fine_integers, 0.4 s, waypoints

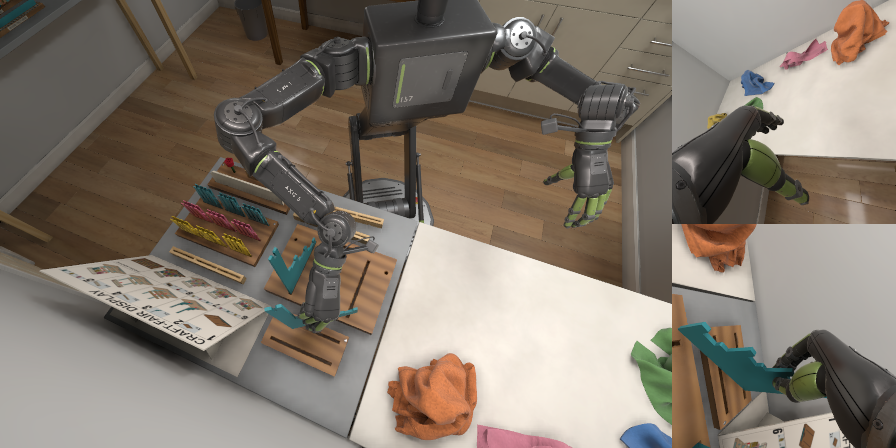R 604 -363 170, 11 -55 -83, 99 12 5, 2, tips 15 37 125, 24 54 126, 7 55 126, -10 42 59, -21 41 53. L 435 250 235, 0 0 -100, -100 0 0, 96, tips 15 12 123, 21 -106 124, 4 -106 125, -13 -107 122, -28 -104 102. Base. Camera 755 -300 876, -47 3 -88, 13 99 -3
60447,-36258,17023,17510,19496,-4794,195,1531,3730,12458,2428,5375,12619,660,5475,12597,-1038,4156,5852,-2147,4102,5319,43483,24970,23531,22199,-22200,-18,9600,1503,1197,12309,2111,-10565,12424,398,-10618,12530,-1256,-10691,12154,-2816,-10436,10223,0,0,0

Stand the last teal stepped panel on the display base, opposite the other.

56603,-29470,17724,12599,22606,-3133,56,1604,4643,12186,2294,4948,12419,593,5069,12347,-1066,4190,5819,-2090,4015,5381,43470,24980,23536,22208,-22204,-8,9600,1502,1196,12309,2112,-10565,12424,398,-10618,12530,-1257,-10691,12154,-2817,-10435,10223,-14,-21,-2
